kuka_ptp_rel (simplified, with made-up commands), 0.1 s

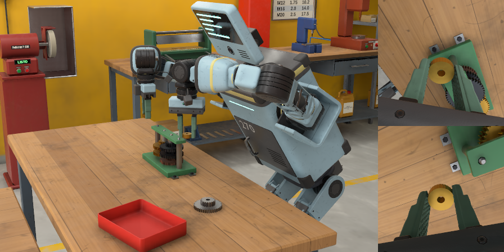R joints 138 36 -83 101 -74 103 -104, 493 -156 155, 1 1 -100, 15 99 1, 30. L joints 155 34 -104 104 -62 89 120, 472 141 153, -1 0 -100, 80 -60 0, 30. Torso joints 329. Base. Camera 1207 1626 643, -43 -86 -27, -89 45 0

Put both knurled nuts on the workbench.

R: PTP_REL {A1 -0.96, A2 2.44, A3 -0.54, A4 0.05, A5 -0.82, A6 -0.02, A7 1.28}
R: GRIP(0.2)
L: PTP_REL {A1 -1.22, A2 2.63, A3 -0.17, A4 1.64, A5 -1.17, A6 0.06, A7 -4.70}
L: GRIP(0.0)
